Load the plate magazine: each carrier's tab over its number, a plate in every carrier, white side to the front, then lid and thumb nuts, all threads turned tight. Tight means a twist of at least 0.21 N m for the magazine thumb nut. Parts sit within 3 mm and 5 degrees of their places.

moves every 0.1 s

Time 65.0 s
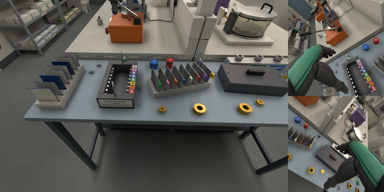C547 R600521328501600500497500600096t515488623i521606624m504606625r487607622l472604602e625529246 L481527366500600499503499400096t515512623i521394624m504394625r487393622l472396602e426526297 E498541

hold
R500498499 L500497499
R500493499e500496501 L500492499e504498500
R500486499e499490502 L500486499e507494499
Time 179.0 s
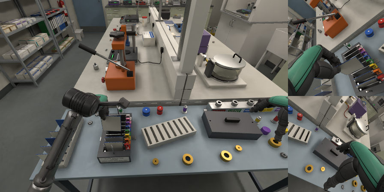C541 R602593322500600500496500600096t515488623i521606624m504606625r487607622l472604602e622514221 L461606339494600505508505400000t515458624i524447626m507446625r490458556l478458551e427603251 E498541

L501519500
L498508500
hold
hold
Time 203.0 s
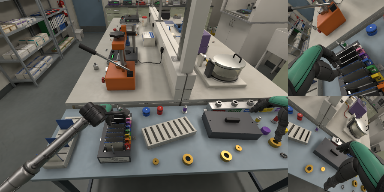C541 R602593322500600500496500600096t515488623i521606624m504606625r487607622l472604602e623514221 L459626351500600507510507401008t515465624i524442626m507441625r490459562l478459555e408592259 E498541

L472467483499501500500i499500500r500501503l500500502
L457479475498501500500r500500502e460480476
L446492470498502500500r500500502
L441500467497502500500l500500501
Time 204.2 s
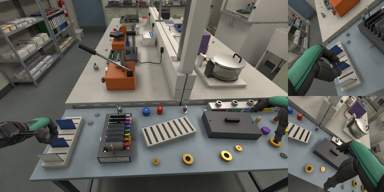C541 R602593322500600500496500600096t515488623i521606624m504606625r487607622l472604602e623514221 L408619323501600502506501400009t515465624i523442626m507441625r490460566l479460559e372552224 E498541

L471504485499501501500e511521468
L464512481e512517467
L468519483499501500500
L482526490499500500500
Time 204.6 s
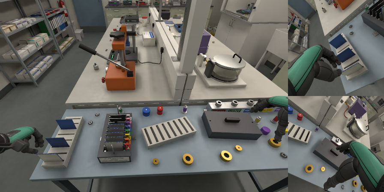C541 R602592322500600500496500600096t515488623i521606624m504606625r487607622l472604602e623514221 L395625316500600500505500400009t515465624i523442626m507441625r490460566l479461559e376559212 E498541

L494522497
hold
L500503500
hold
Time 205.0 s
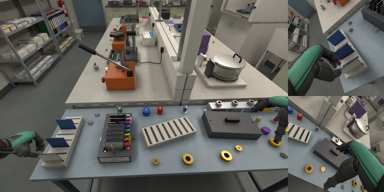C541 R602593322500600500496500600096t515488623i521606624m504606625r487607622l472604602e623514221 L394629316500600500505500400009t515465624i523442626m507441625r490460566l479461559e377560211 E498541

hold
Le503506498
Le512522494
Le520535491
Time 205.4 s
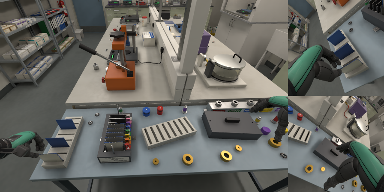C541 R602593322500600500496500600096t515488623i521606624m504606625r487607622l472604602e623514221 L394630316500600500505500400009t515465624i523442626m507441625r490460566l479461559e379564210 E498541

L500499500e525540492
Le529541494
L499499500e532540497
Le534538501
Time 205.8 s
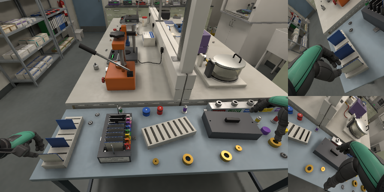C541 R602592322500600500496500600096t515488623i521606624m504606625r487607622l472604602e623514221 L394629316500600500505500400009t515465624i523442626m507441625r490460566l479461559e390581208 E498541

Le536536504
Le538534507
Le539531511
L499500500e540528514
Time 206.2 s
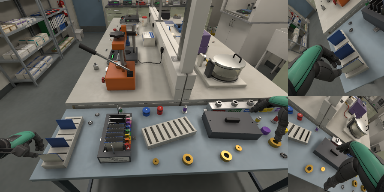C541 R602593322500600500496500600096t515488623i521606624m504606625r487607622l472604602e623514221 L394629316500600500504500400009t515465624i523442626m507441625r490460566l479461559e406595210 E498541

Le541525517
Le540521519
Le527513513
hold
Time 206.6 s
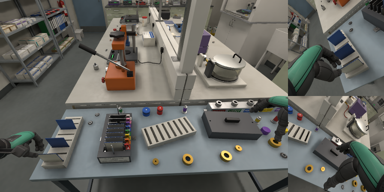C541 R602593322500600500496500600096t515488623i521606624m504606625r487607622l472604602e623514221 L394630316500600500504500400009t515465624i523442626m507441625r490460566l479461559e421603217 E498541

hold
L500501500
L500507500
L500513500
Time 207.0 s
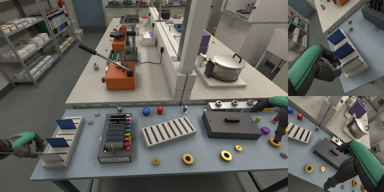C541 R602593322500600500496500600096t515488623i521606624m504606625r487607622l472604602e623514221 L394631316500600500504500400009t515465624i523442626m507441625r490460566l479461559e422604217 E498541

L500516500
L500515500
L500509500
hold
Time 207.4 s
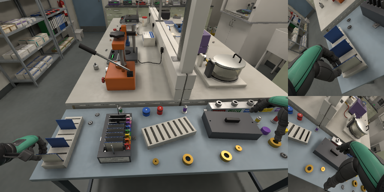C541 R602593322500600500496500600096t515488623i521606624m504606625r487607622l472604602e623514221 L394636316500600500504500400009t515465624i523442626m507441625r490460566l479461559e423604216 E498541

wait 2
Lt500495500i500506500m500505500
hold
Lt500495500i500507499m500505500
Lt500495500m500505500
